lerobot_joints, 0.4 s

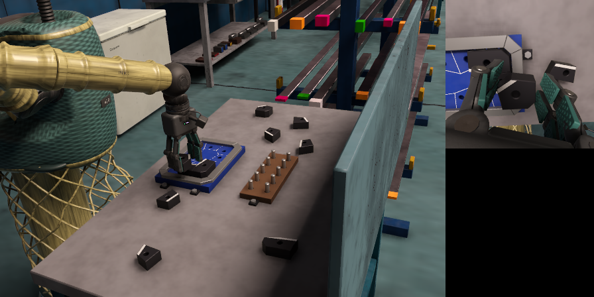R joints 135 53 44 127 -75 -70 90, 581 -249 95, 2 -1 -100, -48 -88 0, 60. Torso joints 580. Base. Camera 1035 -1237 687, -29 84 -47, 95 29 -8
{"j1.pos": 135.1, "j2.pos": 53.2, "j3.pos": 43.9, "j4.pos": 127.2, "j5.pos": -74.6, "j6.pos": -69.7, "j7.pos": 89.6, "grip.pos": 54, "t1.pos": 579.7, "forward.pos": 0.0, "left.pos": 0.0, "turn_left.pos": 0.0}

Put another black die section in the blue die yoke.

{"j1.pos": 135.2, "j2.pos": 49.8, "j3.pos": 44.7, "j4.pos": 132.4, "j5.pos": -74.3, "j6.pos": -66.5, "j7.pos": 97.0, "grip.pos": 43, "t1.pos": 579.4, "forward.pos": -0.1, "left.pos": 0.0, "turn_left.pos": 0.0}
